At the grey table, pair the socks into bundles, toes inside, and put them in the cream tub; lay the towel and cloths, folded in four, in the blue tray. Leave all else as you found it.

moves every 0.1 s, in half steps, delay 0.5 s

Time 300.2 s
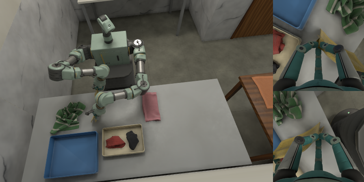C562 R402771402458591496574536557001t500492646i507504648m492505646e366690387 L408771344459590487415468542005t500511647i509497647m491494646e492737383

hold
hold
hold
R522500505499500504500 L522500505499500504500
R545504508498500509500 L545504508498500509500
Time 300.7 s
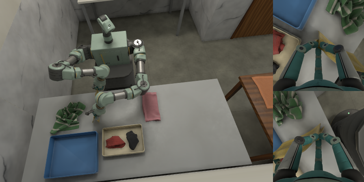C562 R402771401458591496574537557001t500492646i507504648m492505646e366690387 L408771344459590487415467542005t500511647i509497647m491494646e492737383

R564508510499500512500 L562506508499500512500
R571510510499500514500 L572508509499500514500
R571512510499500514500 L569512509499502514500
R567514509497500513500 L567514509499502514500
R564516510499500512500 L562516508499500514500
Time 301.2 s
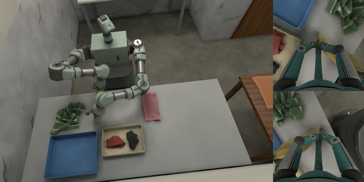C562 R403771402457590496573537557001t500492646i507504648m492505646e369690386 L409771344458590487415467542005t500511647i509497647m491495646e495738384

R559518509499500512500 L561516507499500514500m530518475
R558518507499500512500 L558518507500500513500
R557520509497500513500 L558520507500500513500e558548530
R555522508499500514500 L555522508500500513500
R551522507499500514500 L552522508500500513500
